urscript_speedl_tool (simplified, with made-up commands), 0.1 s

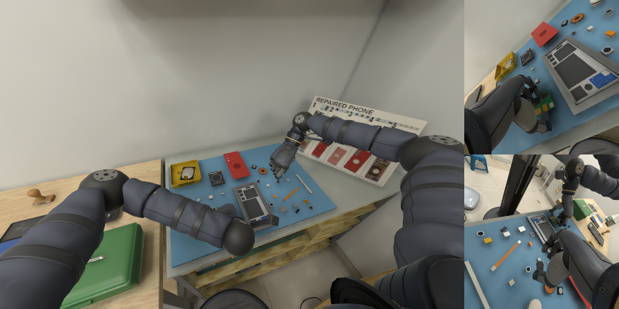R 200 489 405, 0 100 0, -66 0 -75, 11, tips 18 28 107, 18 65 108, 6 43 74, -9 40 66, -21 39 60. L -4 561 236, 0 100 2, 31 2 -95, 24, tips 16 -19 107, 17 -73 108, 6 -44 72, -10 -40 65, -22 -39 58. Base. Camera 1458, 0 68 73, 100 0 0

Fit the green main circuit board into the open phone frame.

right: speedl(in_tool([0.000, 0.000, 0.000, 0.00, 0.00, 0.00]), a=5)
right: rq_move(225)
right: set_thumb([0.000, 0.000, 0.000])
right: set_index([0.000, 0.000, 0.000])
right: set_middle([0.000, 0.000, 0.000])
right: set_ring([0.000, 0.000, 0.000])
right: set_little([0.000, 0.000, 0.000])
left: speedl(in_tool([0.001, -0.001, -0.005, 0.00, 0.00, 0.00]), a=5)
left: rq_move(231)
left: set_thumb([0.000, 0.000, 0.000])
left: set_index([0.000, 0.010, 0.001])
left: set_middle([0.000, -0.001, -0.014])
left: set_ring([0.000, 0.000, -0.017])
left: set_little([0.000, 0.000, 0.000])
set_base([0.000, 0.000, 0.00])
